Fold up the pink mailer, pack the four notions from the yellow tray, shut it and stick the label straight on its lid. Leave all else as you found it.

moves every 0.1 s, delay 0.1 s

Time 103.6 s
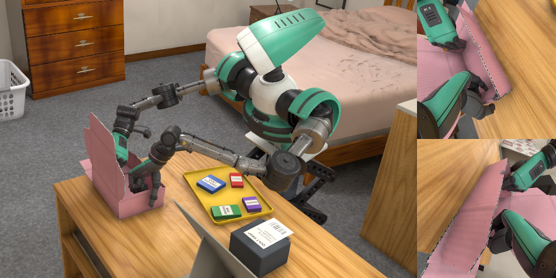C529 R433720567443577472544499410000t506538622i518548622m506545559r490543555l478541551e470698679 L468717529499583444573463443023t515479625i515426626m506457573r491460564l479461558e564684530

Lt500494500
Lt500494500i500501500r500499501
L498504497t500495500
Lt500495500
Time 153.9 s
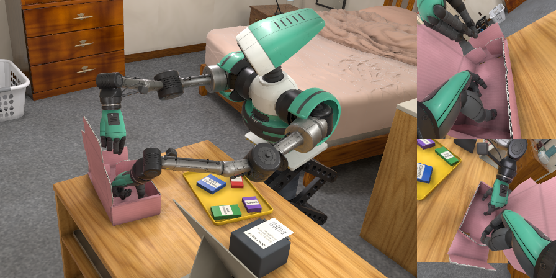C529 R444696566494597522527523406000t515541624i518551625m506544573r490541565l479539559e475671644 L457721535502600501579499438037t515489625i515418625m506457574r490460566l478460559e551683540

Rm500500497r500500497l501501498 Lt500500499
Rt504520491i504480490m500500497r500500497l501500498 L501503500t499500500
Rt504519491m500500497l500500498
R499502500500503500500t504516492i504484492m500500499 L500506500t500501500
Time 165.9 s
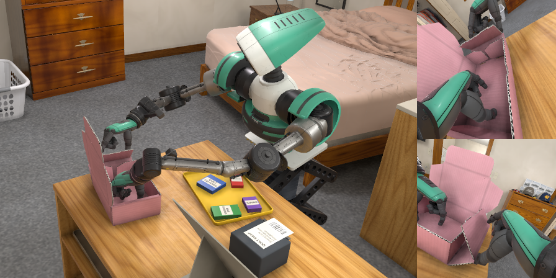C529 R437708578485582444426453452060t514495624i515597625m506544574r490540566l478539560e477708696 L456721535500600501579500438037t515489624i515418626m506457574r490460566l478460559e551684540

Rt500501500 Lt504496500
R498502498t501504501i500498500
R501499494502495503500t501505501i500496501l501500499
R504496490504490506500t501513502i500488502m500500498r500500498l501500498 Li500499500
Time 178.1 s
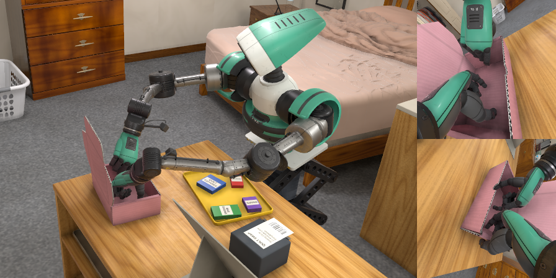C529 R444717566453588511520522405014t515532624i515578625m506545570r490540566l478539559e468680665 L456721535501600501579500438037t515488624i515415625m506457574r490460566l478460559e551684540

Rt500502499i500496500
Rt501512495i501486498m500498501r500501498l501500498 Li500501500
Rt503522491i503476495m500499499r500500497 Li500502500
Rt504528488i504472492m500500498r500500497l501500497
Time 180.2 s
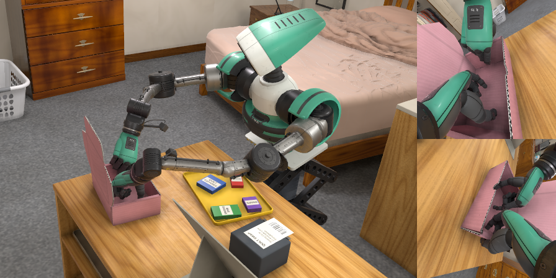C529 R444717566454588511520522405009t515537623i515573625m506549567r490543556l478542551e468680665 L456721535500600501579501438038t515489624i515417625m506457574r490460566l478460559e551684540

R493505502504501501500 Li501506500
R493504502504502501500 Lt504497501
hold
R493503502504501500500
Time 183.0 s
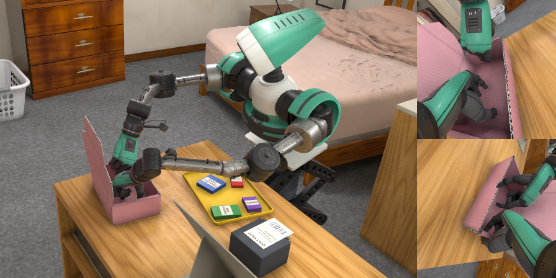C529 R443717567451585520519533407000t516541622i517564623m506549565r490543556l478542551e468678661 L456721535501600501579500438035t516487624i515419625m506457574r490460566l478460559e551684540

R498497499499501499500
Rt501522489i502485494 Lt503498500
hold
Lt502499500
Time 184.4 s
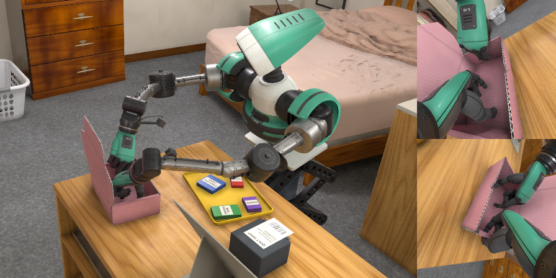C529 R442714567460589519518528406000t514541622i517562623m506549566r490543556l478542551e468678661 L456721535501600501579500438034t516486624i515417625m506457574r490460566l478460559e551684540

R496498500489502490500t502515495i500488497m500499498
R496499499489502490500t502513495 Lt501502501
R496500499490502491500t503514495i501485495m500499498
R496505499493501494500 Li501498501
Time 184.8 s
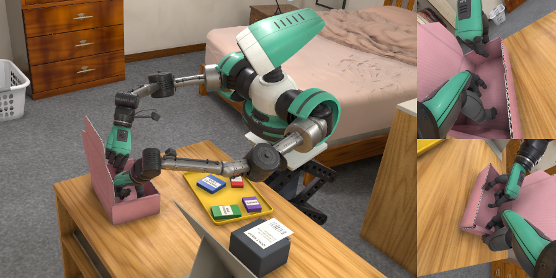C529 R442714568473596506518511402000t514544622i516564624m506546564r490543556l478542551e467681667 L456721535501600501579500438035t516487624i514418625m506457574r490460566l478460559e551684540

R497510498m500499499e499503506 Lt501503501
R497514498t504515494
R497517498
R497521499t505517493i502489496 Lt502505501
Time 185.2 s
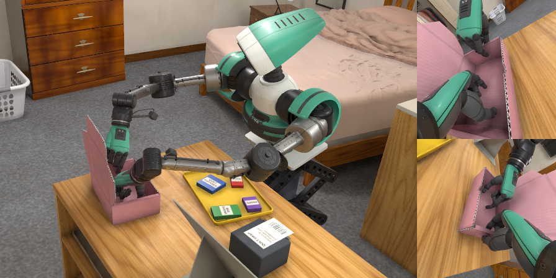C529 R442714568478598499517503402000t513543623i516562624m506546562r490543556l478542551e467683670 L456721535500600501579500439034t515486624i514417626m506457574r490460566l478460559e551684540

R497524499t504517493i502489497 Li502499500
Lt502506501
Li502500500
Lt503507501
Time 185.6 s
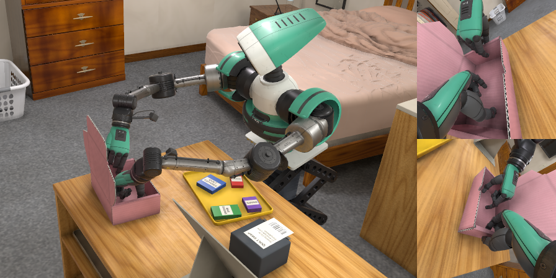C529 R442715567477597498517502402000t513542623i517560623m506546561r490543556l478542551e467684670 L456721535501600501579500439034t514486624i515417626m506457574r490460566l478460559e551684540

hold
hold
R496519500t502509497i500495498m500499501 Lt503507500i501501500
R496515500t500501500i500499500m500500501 Lt503508500
R496512500t500499500i500501500
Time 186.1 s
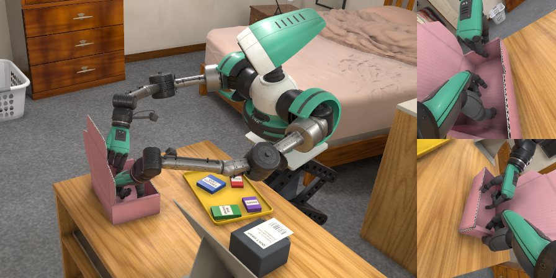C529 R442715567477597498517502402000t513541623i517560624m506546561r490543556l478542551e467684670 L456721535501600501579500439035t514487624i515417625m506457574r490460566l478460559e551684540

R497508500t500499500i500502500m500500501
R497504500t500498499i500502500
R496499500500501498500t501500500i501500500
R496490500494502495500t501493500i500506501m500498503r500499502l500499501 Lt502507501
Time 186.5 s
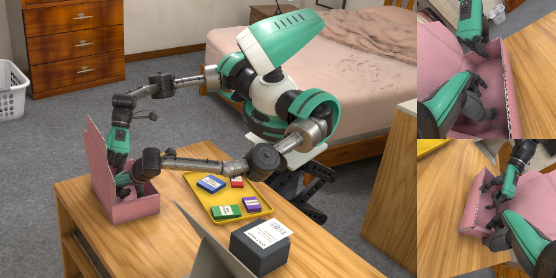C529 R442714568478598499517503402001t512539624i517563624m506547561r490543556l478542551e467683670 L456721535501600501579500438036t515488624i516418625m506457574r490460566l478460559e551684540

R496482500488504491500t502483501i499516501m500497508r500497503l500499504
R496478501488507489500t502482501i498519501m500499506r500498507l500499503
R496479501490511488500i498510500m500500506r500500505l501499505 Li499499501
R496480502491512487500i499500500m500500505r500500503l501500503
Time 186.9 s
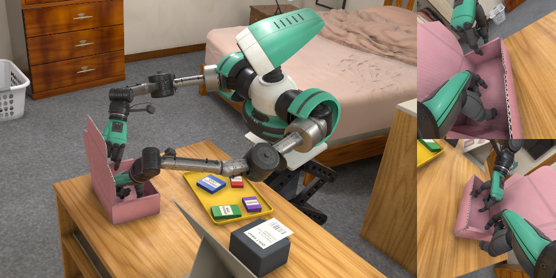C529 R441708568487598488511489401021t514525624i516578625m506544568r490541560l478540554e467684674 L456721535501600501579500438036t515488624i516419625m506457574r490460566l478460559e551684540

R495482503491513487500i500495500m500499505r500500502l500500503
R490488509493515489500i500495501r500500502l500500502
R487493513495517490500r500500502
R485496516497517491500i500498500m500500501r500500502e499497523 Lt502507500i499498500
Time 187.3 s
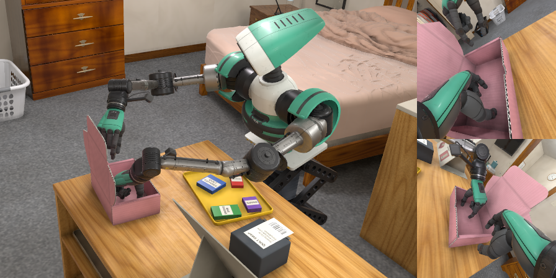C529 R440699570500597476490477403026t515520625i515577625m506544573r490541564l478540558e466685680 L456721535501600501579500438035t515488624i515419626m506457574r490460566l478460559e551684540

R485495515497517491500l501500501
R485496515497518492500r500499501 Li499498499
R486496516497518492500
R486496516497518492500l500499501 Li499497499
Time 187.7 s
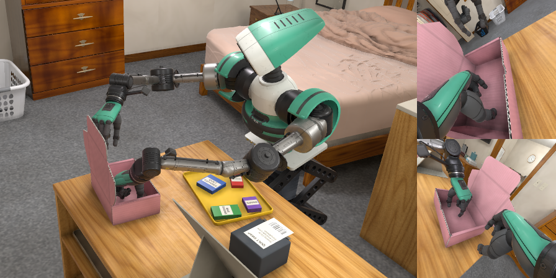C529 R435697577505595470463474411025t515519625i515575625m506544574r490541566l479540559e467684689 L456721535501600501578500438036t515488624i515419626m506457574r490460566l478460559e551684540

R485496515497518492500
R486498507496518492500
R486500499495518493500 Li499498501
R487501494495518494500
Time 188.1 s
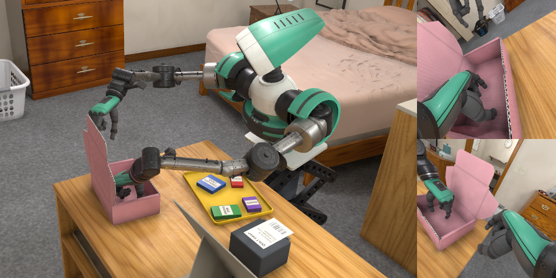C529 R430694584507593463439475425025t515519625i515575625m506544574r490540566l479539560e467684695 L456722536501600501579499438036t515488624i515418625m506457574r490460566l478460559e551684540

R487501493495518495500 Li499497501
R487501493495518495500
R487501494495517495500
R491502496497511497500
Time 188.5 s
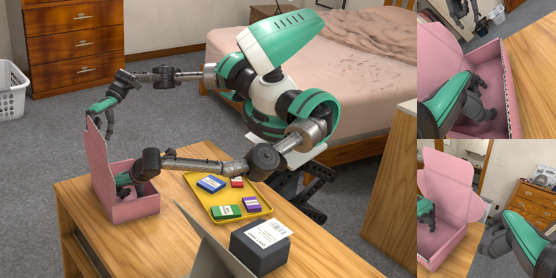C529 R425693582503589454420475445025t515520625i515575625m506544574r490540566l478539560e467685694 L456721536501600501578500438036t515488624i515418625m506457574r490460566l478460559e551684540

hold
R498503497500501500500
Lt502506501
hold
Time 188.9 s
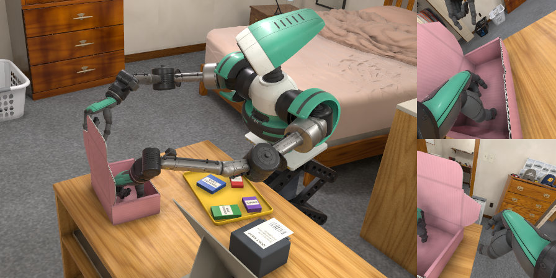C529 R423693581501587451415475454025t515520625i515575625m506544574r490540566l478539560e467685693 L456721536501600501578500438036t515488624i515418625m506457574r490460566l478460559e551684540

R496502495 Li499496500
R483503483
R472504469500499499500e497495465
R482505458e498494458
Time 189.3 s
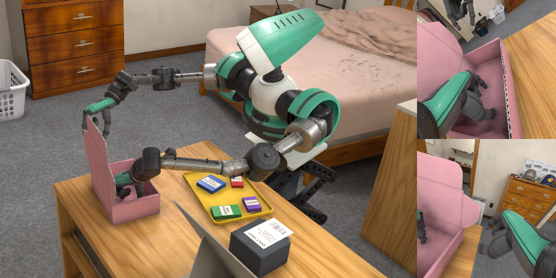C529 R421693579501587451415475455025t515520625i515575625m506544574r490540566l478539560e467685690 L456721535501600501578500438035t514488624i515418625m506457574r490460566l478460559e551684540

R503504458
R522504480501501502500 Lt502507500
R531503504502501505500
R532504513503501510500
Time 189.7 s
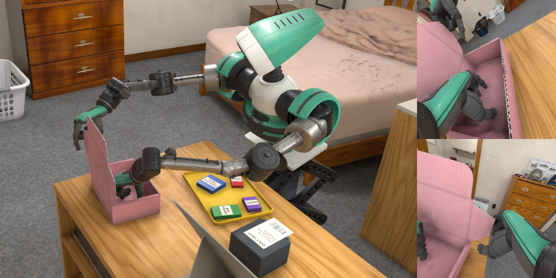C529 R421694566501587451415475454025t515520625i515575625m506544574r490540566l479539560e466684678 L456721535501600501578500438035t515488624i515418625m506457574r490460566l478460559e551684540

R531505505504499514500
R526505495506496516500i500499500
R522505488507494516500i500497500
R517506481506497516500i501496500 Li499495500
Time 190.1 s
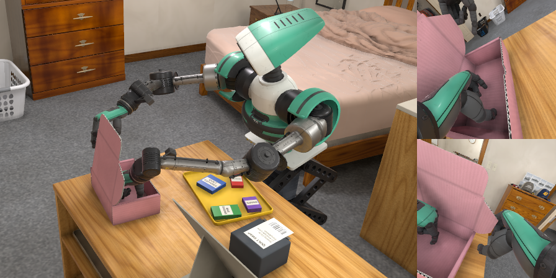C529 R432694570486589456421463452026t515520625i514577625m506544574r490540566l478539560e467686685 L456721536501600501578500438036t515489624i515419625m506457574r490460566l478460559e551684540

R513507475504502517500i501496500e501501478
R508508470502505518500
R502508467500506518500i501498500
R491508463498504516500
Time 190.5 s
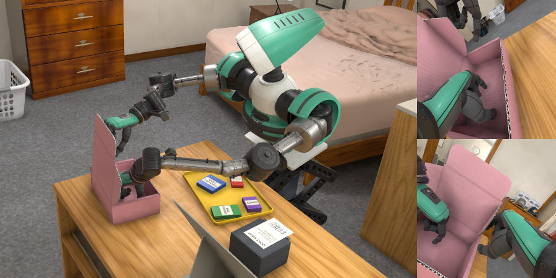C529 R437695562464585461430448450024t515520625i514574625m506544574r490540566l478539560e467687677 L456721536501600501578500438036t515488624i515418625m506457574r490460566l478460559e551684540

R481508462496502513500 Li499495500
R483507473i501502500
R494504490 Li500495500
R514499508501500500500i500505501e497498509 Lt502507501
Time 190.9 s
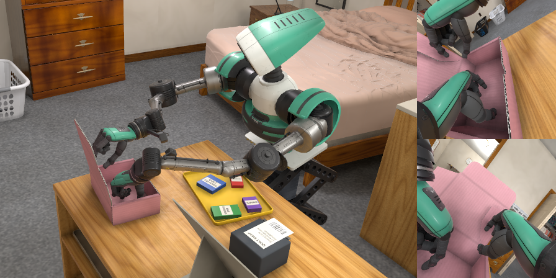C529 R432697550449576460438435455022t515520625i516569625m506543574r490540566l479539560e469690665 L456721535501600501579500438036t515488624i515418625m506457574r490460566l478460559e551684540

R530495521502500498500i499507501e495497517
R535491530504500495500i499506501e494495522
R529491536507500491500e494492524
R519491542510500488500e494488527
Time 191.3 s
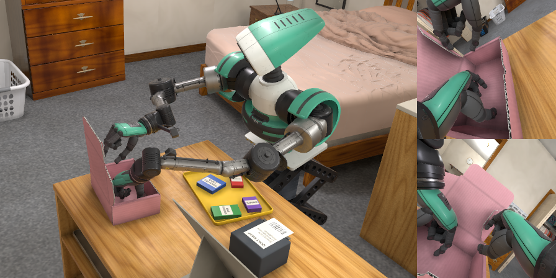C529 R442694557450578461437437454025t515520625i515575626m506544574r490540566l479539560e468689671 L456721535501600501579500438035t515487624i515417625m506457574r490460566l478460559e551684540

R511491543511500486500i500499500e495487528
R504494529508500490500i500498500e497490519
hold
R499502500502500498500
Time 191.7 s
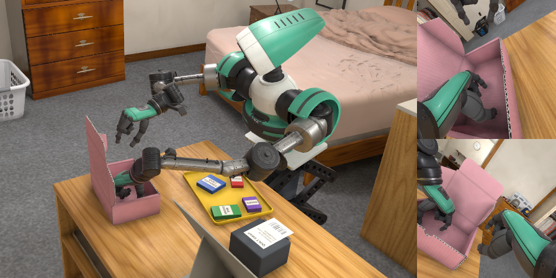C529 R449691573463588470429452448025t515520625i515576626m506544574r490540566l478539560e466684681 L456721535501600501579500438035t515487624i515417625m506457574r490460566l478460559e551683540

Lt502508501
R498502498
hold
Lt502508500
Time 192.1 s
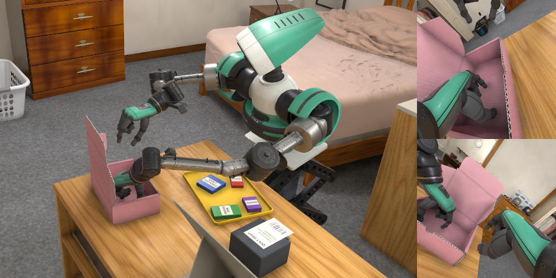C529 R449691574464589472428454448025t515520625i515575626m506544574r490540566l479539560e466684681 L456721535501600501579499438036t515488625i515416625m506457574r490460566l478460559e551683540

R496502506502497498500t501502500i500497500 L502509495i499497501
R491502522505492495500t501509498i501490498m500500499r500500499l500500499 L502489492501499501500
R488502536507488493500t500503500i500496500m499500500r500501500l501500500 L503468490502497504500i499499501
R489500543507486492500t500506499i500493499m500500499 L505449492504495508500t499497500i500503500
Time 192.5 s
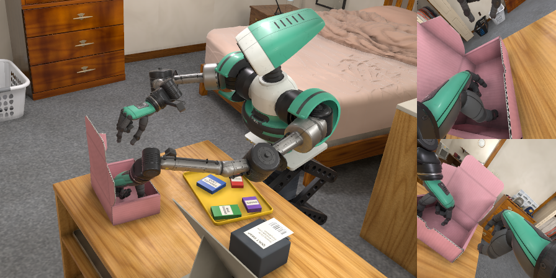C529 R448691578468591473429458443020t515522624i516571625m506544574r490540566l478539560e466684686 L456721534502600501579499439044t517494625i514413626m506457574r490460566l478460559e551683540

R491499544507486492500t501514497i501486496m500500497r500500498l500501498 L513451498505494508500t498507500i501491499
R491499543508486493500t500499500i499501500m500500501r500499500l499500500 L521463506504493506500t498509500i501488499
R492501532506489494500r500500501l500500501 L527478516502491501500e537510478
R495502516503494496500t499492502m500500502e504494516 L533489526499489497500e539509479
